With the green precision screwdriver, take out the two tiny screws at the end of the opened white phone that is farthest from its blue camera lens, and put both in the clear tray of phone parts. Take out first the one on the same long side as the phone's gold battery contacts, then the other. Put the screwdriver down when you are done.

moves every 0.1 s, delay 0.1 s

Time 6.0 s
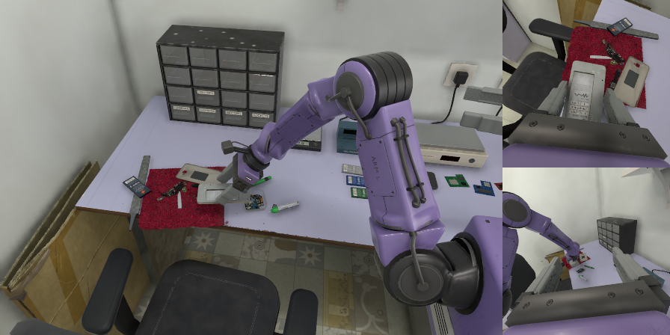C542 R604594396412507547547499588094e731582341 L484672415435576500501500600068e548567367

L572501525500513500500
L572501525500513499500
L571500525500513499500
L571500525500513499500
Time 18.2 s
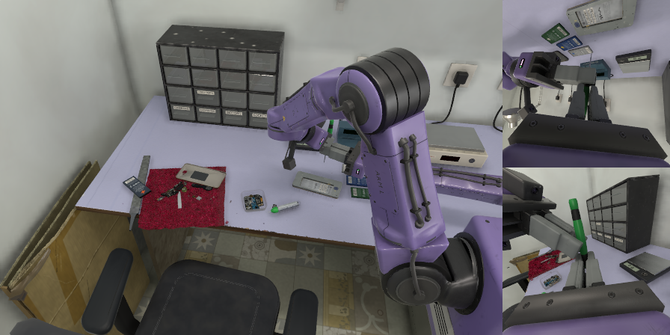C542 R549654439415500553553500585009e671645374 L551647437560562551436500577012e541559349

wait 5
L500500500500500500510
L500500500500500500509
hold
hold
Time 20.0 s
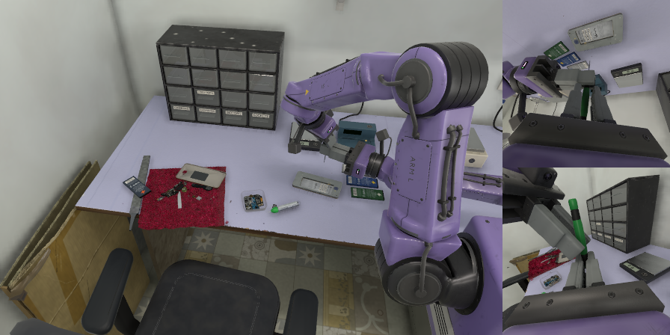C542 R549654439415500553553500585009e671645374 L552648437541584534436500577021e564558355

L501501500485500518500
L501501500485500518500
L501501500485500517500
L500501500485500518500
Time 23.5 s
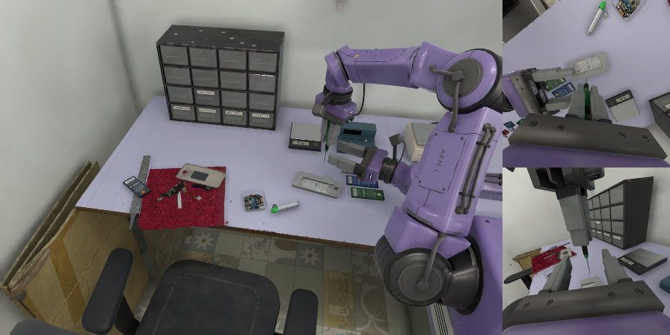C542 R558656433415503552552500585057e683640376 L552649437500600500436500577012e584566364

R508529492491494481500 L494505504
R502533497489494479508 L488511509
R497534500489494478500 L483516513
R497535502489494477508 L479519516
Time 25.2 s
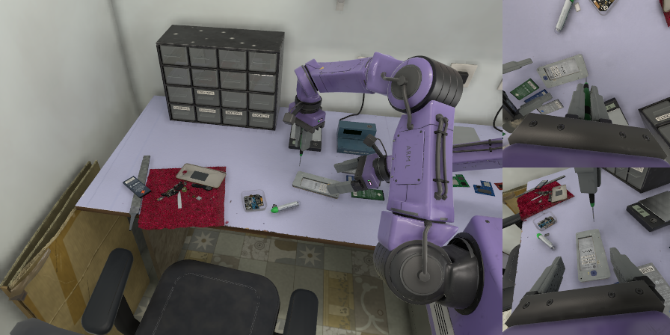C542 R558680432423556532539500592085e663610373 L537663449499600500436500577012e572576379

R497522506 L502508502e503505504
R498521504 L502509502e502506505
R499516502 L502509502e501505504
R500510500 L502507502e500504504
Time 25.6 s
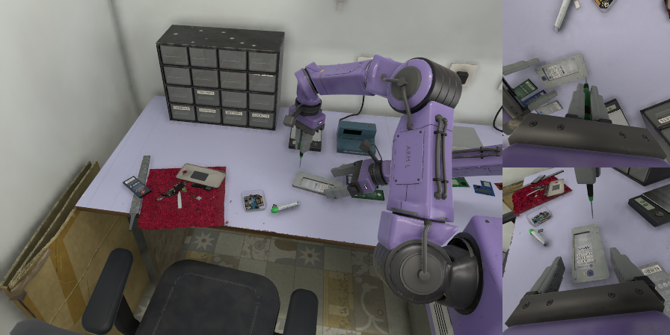C542 R558686434423556531538500593085e661617374 L538665449499600500436500577012e572577380

L501506501e500503503
Le500502502
hold
hold
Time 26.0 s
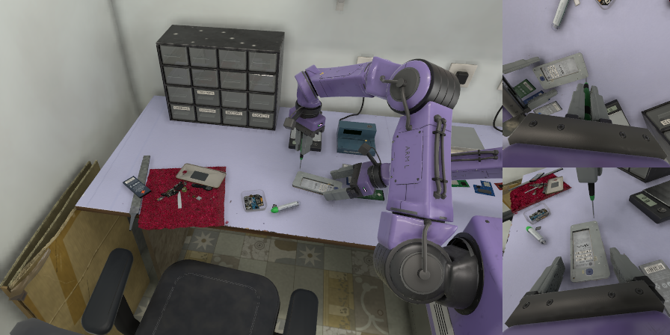C542 R558687434423556532538500592085e661618374 L538667450500600500436500577012e572578381

R500500500500500500474
hold
hold
hold
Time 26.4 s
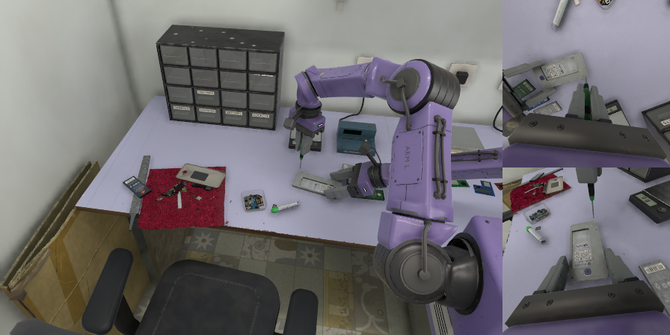C542 R558687434423556532538500592069e661618374 L538667450499600500436500577012e572578381

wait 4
L501501501500524499500
L501502501500547499500
L501502501500568499500e482494497
L501501501500575500500
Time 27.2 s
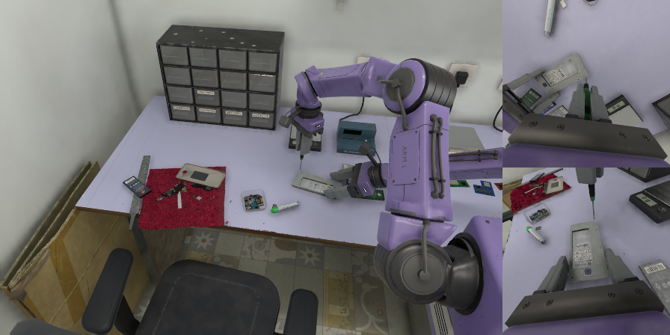C542 R558687434423556532538500593069e661618374 L538668450500600500468500595012e569577380

L501500500500577500500
L501500500500578500500
L500500500500578500500e476494494
L500500499500578500500
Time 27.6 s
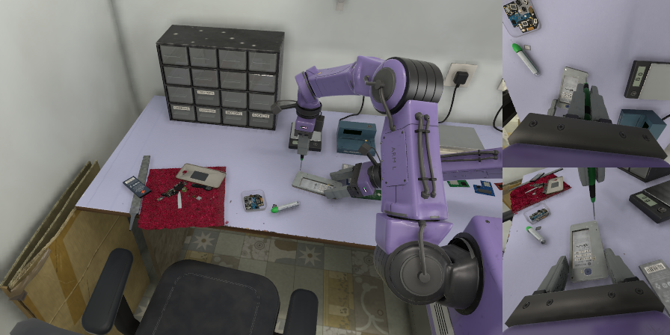C542 R558687434423556532538500593069e661618374 L538668450500600499550501587012e562575379

L500501499500578500500
L500501499500574499500
L500501500500555499500e469499493
hold
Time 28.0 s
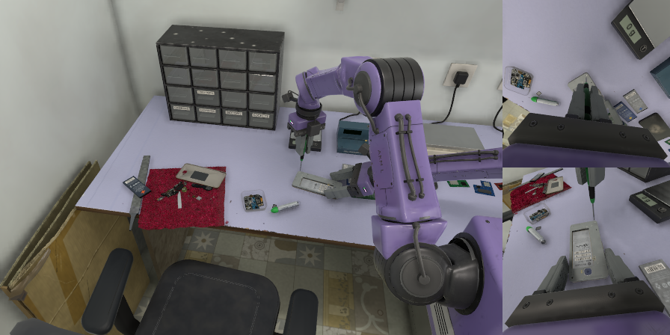C542 R558687434423556532538500593069e661618374 L538668450500600499597500525012e553574377

hold
hold
hold
L500499500500500500500
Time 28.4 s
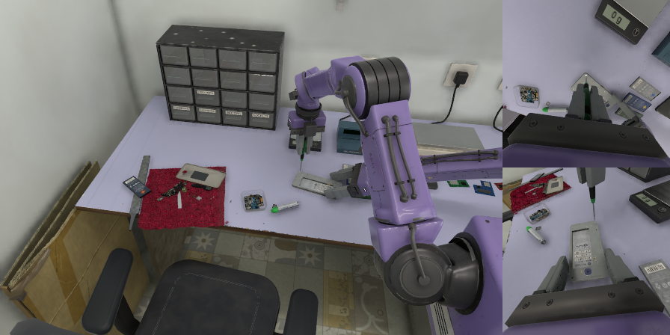C542 R558687434423556532538500593069e661618374 L538668450500600500599500514012e550574377

L499501500
L499504500e496502500
L499506500e493503501
L500507501e491504501
L500505501500487500500
L500503500500463500500
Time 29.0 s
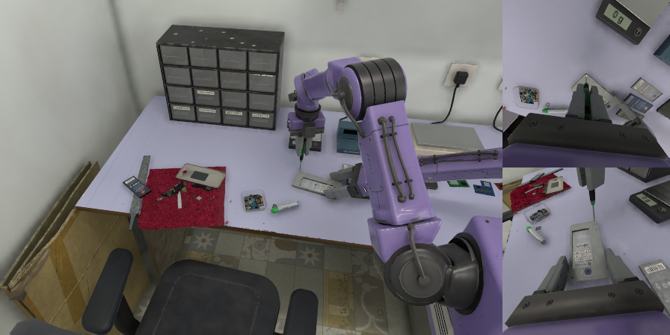C542 R558687434423556532538500593069e661618374 L538670450500600500599500514012e548575377

L500502500500440501500
L500502500500425501500
L500502500500420501500
L500502500500418501500e533503507
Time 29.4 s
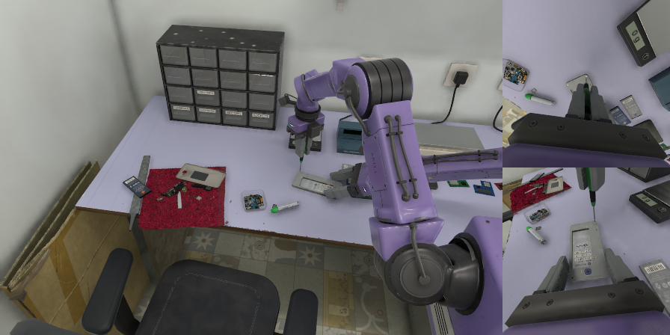C542 R558687434423556532538500592069e661618374 L538670450500600500574500568012e555575378

L500502500500418500500
L500502500500417500500
L500502500500417500500e530508508
L500502500500417501500
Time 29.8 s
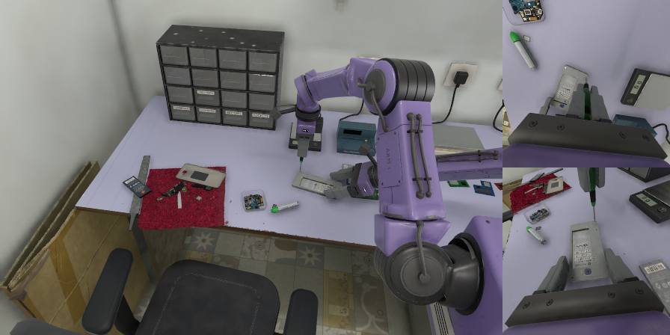C542 R558687434423556532538500592069e661618374 L538670450500600500505500600012e561576380

L500502500499418501500
L500502500499418500500
L499502500500418500500e522511507
L499502500500417500500
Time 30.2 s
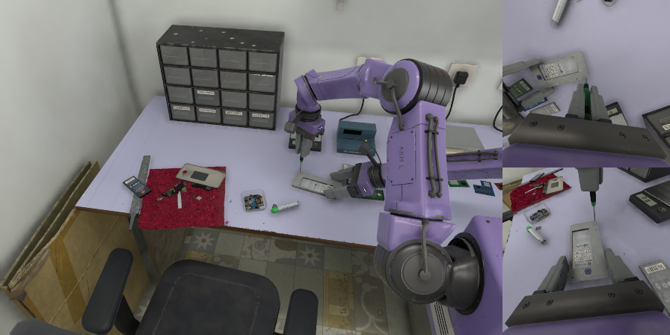C542 R558687434423556532538500592069e661618374 L538670450500600500419500559012e571579382

L500502500500417501500
L500502500499417500500e518512505
L500502500500417500500
L500502500500417500500
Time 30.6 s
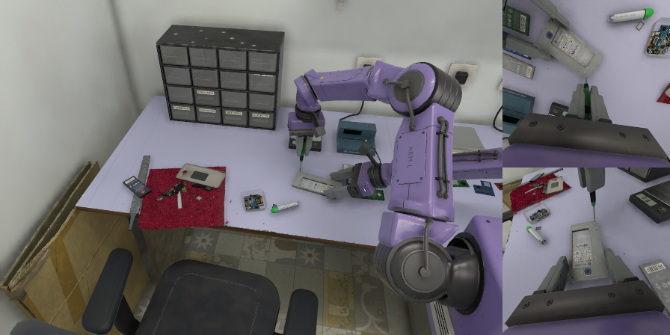C542 R558687433423556532538500592069e661618374 L538670450500600500404500474012e577582383

L500502500500417500500e514511504
L500502500500418500500
L500502500500418500500
L500502500500418501500e512510504
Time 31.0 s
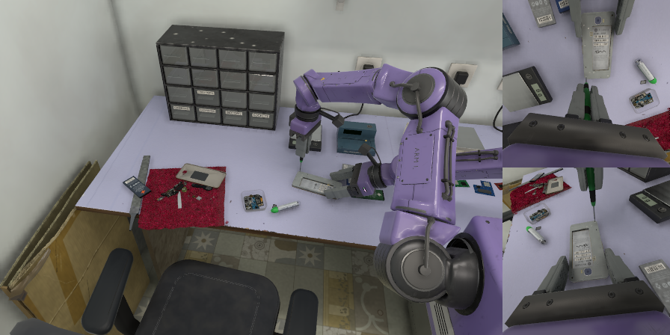C542 R558687433423556532538500592069e661618374 L538670450500600500460500409012e580585384

L500502500500417500500
L500502500500417501500e511510504
L500502500500417500500
L500502500500417500500e509510503
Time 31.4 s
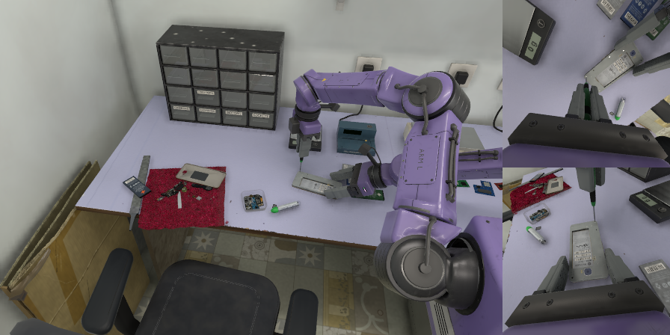C542 R558687433423556532538500592069e661618374 L538670450500600500546500411012e583587385

L500500500500431500500
L500496500500454500500
L500494500
hold
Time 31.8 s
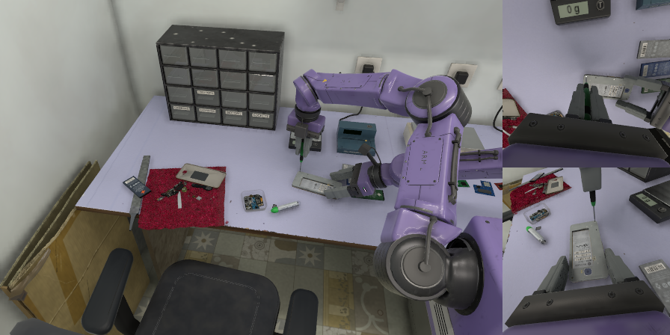C542 R558687434423556532538500593069e661618374 L538669450500600500592500461012e585588385

L500496500
hold
hold
hold
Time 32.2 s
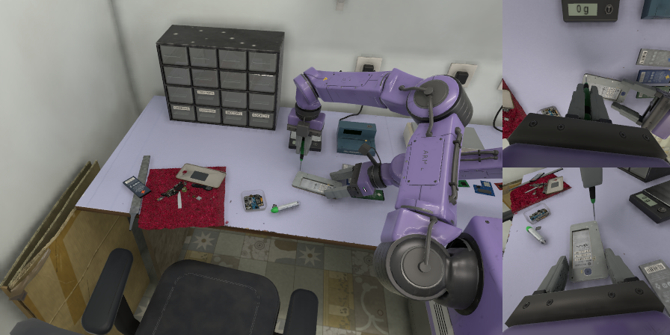C542 R558687434423556532538500593069e661618374 L538668450500600500594500465012e585588385

L500499500499525500500
L500499500499550500500e497497500
L500500500500571500500
L500500500500579500500
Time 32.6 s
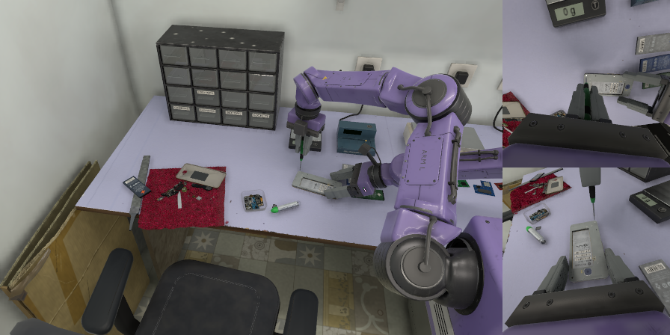C542 R558687434423556532538500593069e661618374 L538668450500600499573500431012e584587385

L500500500500581500500e494493497
L500500500500581500500
L500500500500582500500
L500500500500582500500e491492497
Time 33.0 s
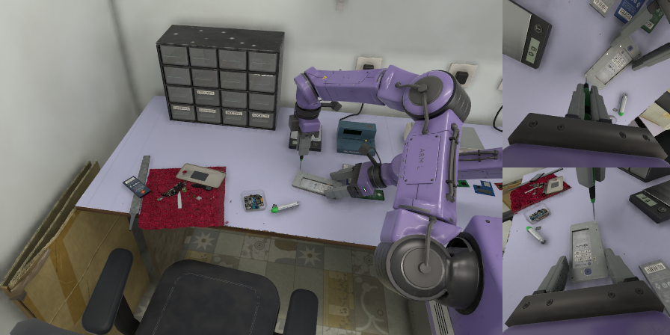C542 R558687434423556532538500593069e661618374 L538668450500600500494500400012e581585384

L500500500500582500500
L501500500500582500500e490493497
L500500500500581500500
L500500500500582500500e488492497
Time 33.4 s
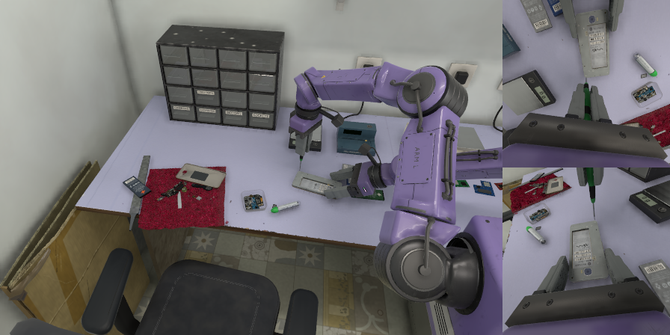C542 R558687434423556532538500593069e661618374 L538668450500600500418500442012e578582383

L500500500500582500500
L500500500499582500500
L501500500499582500500e483491496
L500500500500582500500
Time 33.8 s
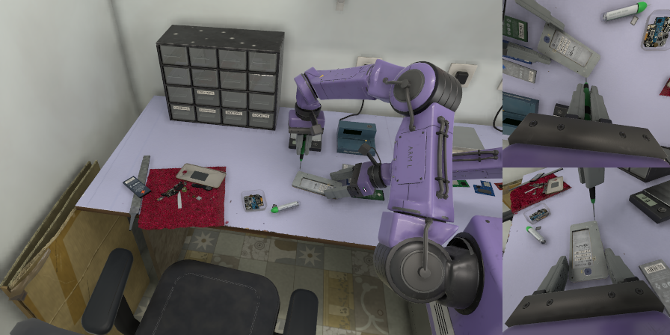C542 R558687434423556532538500593069e661618374 L538668450500600500404500527012e573579382

L500500500500582500500
L500500500500582500500e480492494
L500500500500582500500
L500500500500581500500
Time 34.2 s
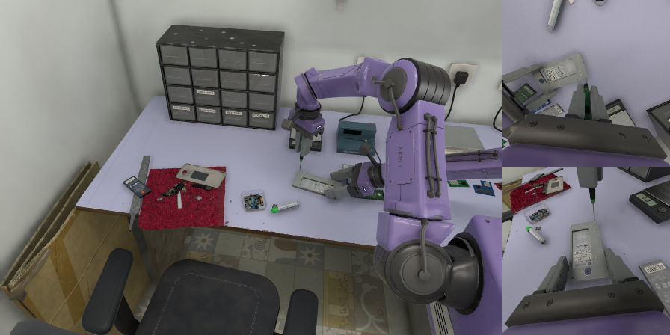C542 R558687434423556532538500593069e661618374 L538669450500600500460500592012e567577380

L500500500500581500500e475493494
L500500500500581500500
L500500500500582500500
L500500500500582500500e471497493
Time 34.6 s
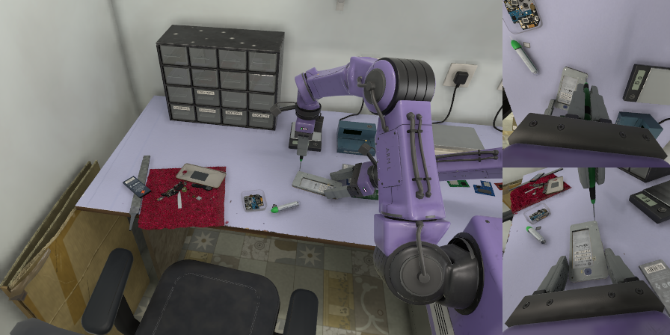C542 R558687434423556532538500593069e661618374 L538669450500600500546500589012e558575379

L500499500500582499500
L500500500500578499500
L500501500500557500500e471502494
L500503500500533500500
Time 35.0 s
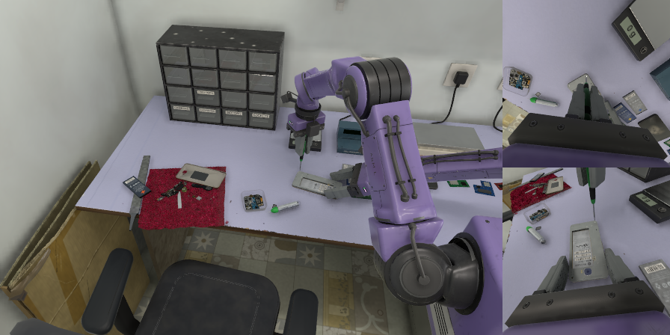C542 R558687434423556532538500593069e661618374 L538669450500600500597500525012e548575377

L500504500
L501504500500499500500
L500503500500476500500
L500501499500451500500
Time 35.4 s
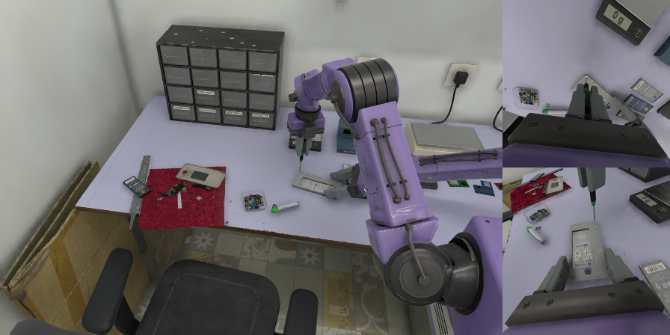C542 R558687434423556532538500593069e661618374 L538670450500600500598500519012e546575377

L500501499500431500500
L500501500500421500500
L500501500500419500500
L500501500500418501500e533503508
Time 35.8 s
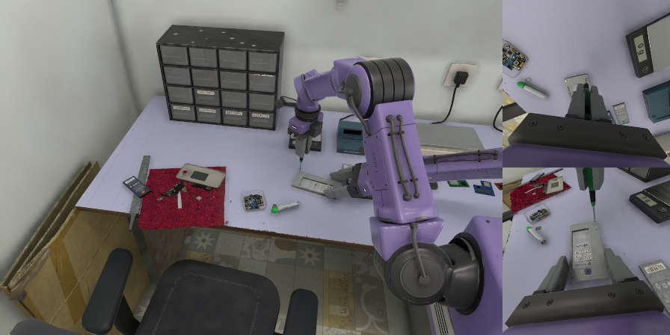C542 R558687434423556532538500592069e661618374 L538670450501600500557500582012e554575378

L500501500499418501500
L500501500499418501500
L500501500500418500500e529508508
L500501500500418500500
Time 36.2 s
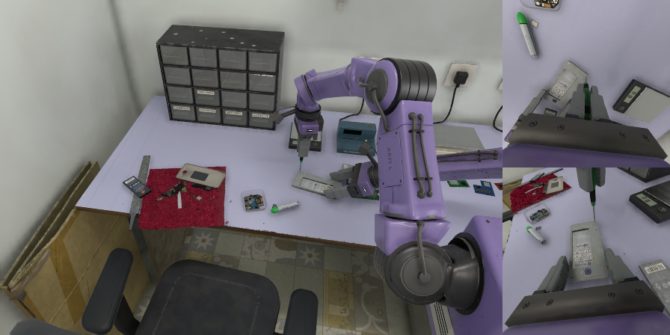C542 R558687434423556532538500593069e661618374 L538670450500600500472500596012e563576380

L500501500500418500500
L500502500500418500500
L500502500500418501500e523511507
L500502500500418501500
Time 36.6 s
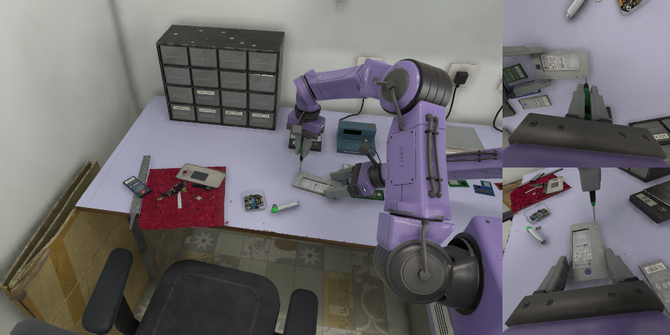C542 R558687434423556532538500593069e661618374 L538670450500600500408500538012e570578382

L500502500499418500500
L500502500500419500500e518512506
L500502500500419500500
L500502500500419500500
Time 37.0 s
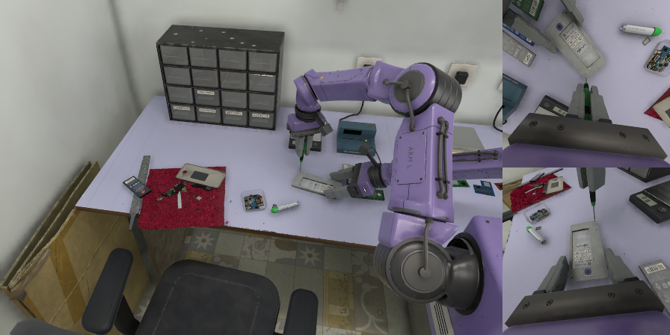C542 R558687434423556532538500592069e661618374 L538670450500600500412500453012e576582383

L500502500500418500500e514511505
L500502500500418500500
L500502500500418500500
L500502500499418501500e512510504
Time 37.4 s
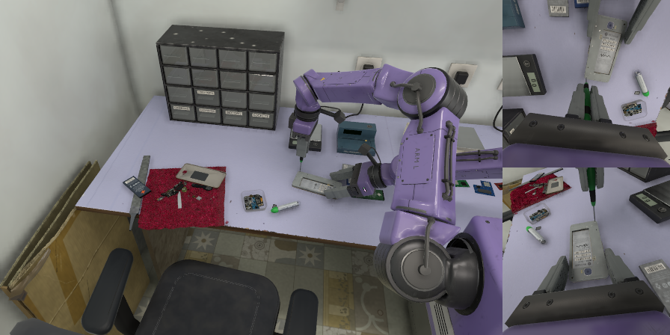C542 R558687434423556532538500593069e661618374 L538670450500600500481500402012e580584384

L500502500499418500500
L500502500500418500500e510510504
L500502500500418500500
L500501500500422500500
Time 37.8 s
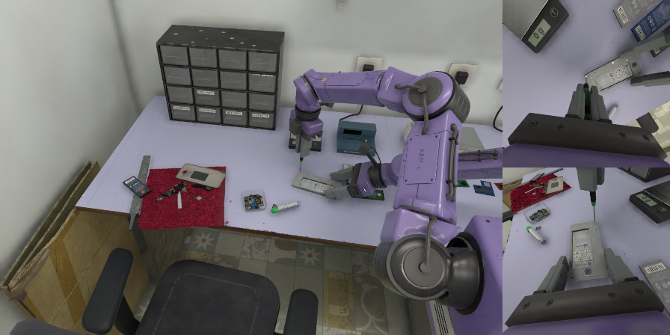C542 R558687434423556532538500593069e661618374 L538670450500600500564500424012e583587385

L500498500500443500500e506505501
L500494500500467501500
L500493500
hold
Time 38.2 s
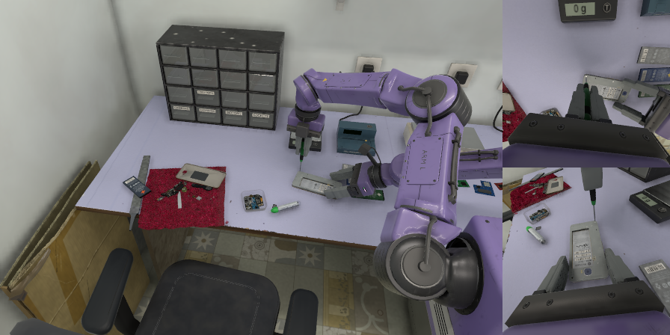C542 R558687434423556532538500593069e661618374 L538669450500600500593500464012e585588385

hold
hold
hold
L500500500500525499500
L500500499499549499500
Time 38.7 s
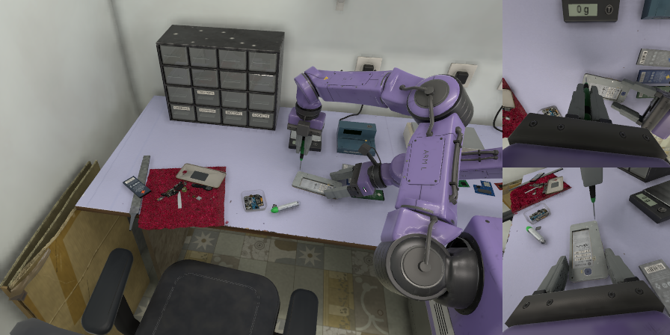C542 R558687434423556532538500593069e661618374 L538668450500600500592500461012e585588385

L500500500499571500500e493494499
L500500500500579500500
L500501500500581500500e494495498
L500501500500582500500
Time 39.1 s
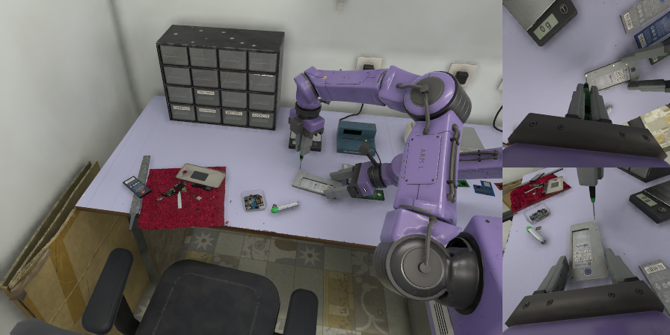C542 R558687434423556532538500593069e661618374 L538668450500600500537500407012e582585384

L500500500500582500500
L500500500500582500500e490492497
L500500499500582500500
L500500500500581500500e489492498
